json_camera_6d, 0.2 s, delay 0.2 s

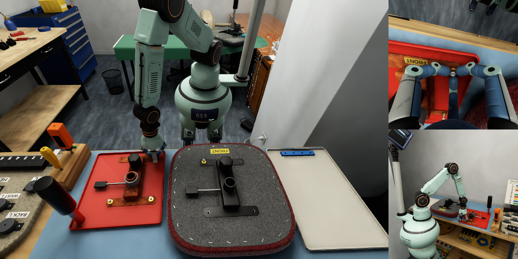R -177 124 838, -2 74 68, 96 21 -20, 13, tips 0 -14 132, 12 7 132, -12 7 132. Base. Camera 679, 1 -73 -68
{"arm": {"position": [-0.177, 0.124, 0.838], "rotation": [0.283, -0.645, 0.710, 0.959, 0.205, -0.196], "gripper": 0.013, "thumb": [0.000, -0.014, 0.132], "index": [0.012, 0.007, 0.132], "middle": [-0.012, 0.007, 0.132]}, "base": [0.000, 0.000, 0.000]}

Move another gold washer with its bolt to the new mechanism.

{"arm": {"position": [-0.177, 0.120, 0.834], "rotation": [0.284, -0.646, 0.709, 0.959, 0.205, -0.197], "gripper": 0.000, "thumb": [0.000, -0.010, 0.129], "index": [0.005, 0.003, 0.127], "middle": [-0.005, 0.003, 0.127]}, "base": [0.000, 0.000, 0.000]}
